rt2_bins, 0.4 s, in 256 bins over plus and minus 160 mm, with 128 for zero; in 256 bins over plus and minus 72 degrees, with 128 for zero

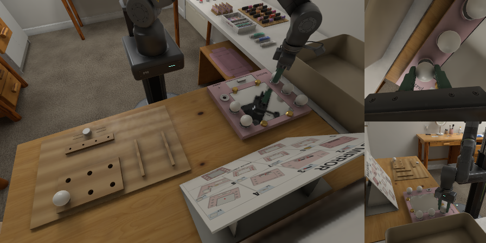R 450 440 63, 0 0 -100, 67 -74 0, 38. Base. Camera 858 -136 553, -56 19 -81, 36 93 -3

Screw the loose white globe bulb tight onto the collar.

0 128 128 127 128 128 84 180 128 128 128
